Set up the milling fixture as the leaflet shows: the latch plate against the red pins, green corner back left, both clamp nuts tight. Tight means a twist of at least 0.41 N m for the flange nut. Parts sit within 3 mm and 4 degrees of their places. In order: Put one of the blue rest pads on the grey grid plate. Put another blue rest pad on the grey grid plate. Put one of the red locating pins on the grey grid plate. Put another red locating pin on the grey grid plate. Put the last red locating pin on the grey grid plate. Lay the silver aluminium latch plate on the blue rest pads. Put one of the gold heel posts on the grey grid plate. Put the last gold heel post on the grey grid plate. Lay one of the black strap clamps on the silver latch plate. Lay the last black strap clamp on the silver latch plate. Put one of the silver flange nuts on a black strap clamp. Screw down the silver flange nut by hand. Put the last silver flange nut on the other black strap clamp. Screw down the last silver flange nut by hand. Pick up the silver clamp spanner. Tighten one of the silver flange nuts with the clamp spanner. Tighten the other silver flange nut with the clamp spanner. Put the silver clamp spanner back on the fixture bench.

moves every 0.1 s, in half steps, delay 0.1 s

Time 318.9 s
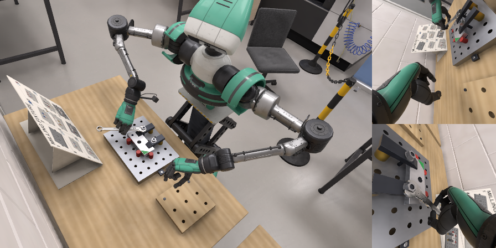C549 R458725425461592494504495400004t518533606i518560608m507545562r490543556l478542550e442659528 L517706354459582460586521455016t515475624i515432626m506456574r490460566l478461560e636652380

R498500505500502500500e499494502
hold
R498500505
hold
R498500504503498499500
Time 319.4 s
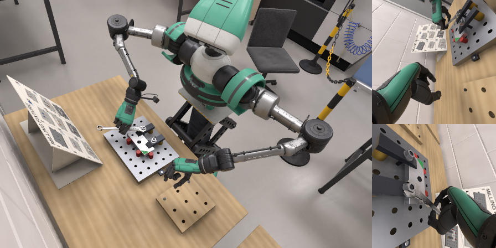C549 R458725425461592494503494400004t518533606i518560608m507545562r490543556l478542550e442659528 L517706354459582460586521455016t515475624i515432626m506456574r490460566l478461560e636652380

R501500498503486499500
R504498491501478498500
R504498491501482498500
hold
R501498498
